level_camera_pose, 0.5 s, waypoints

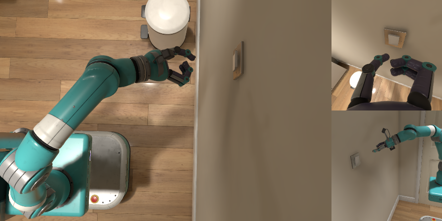R 60 713 195, 86 42 28, 32 -2 -95, 0, tips 0 -2 122, 10 13 91, -10 13 91. Camera 1925, 0 100 9, 100 0 0
R515678299586542528532498405000t500500500i500500500m500500500

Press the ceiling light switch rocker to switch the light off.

R523680301593534516517500402000t500501500i500497500m500497500
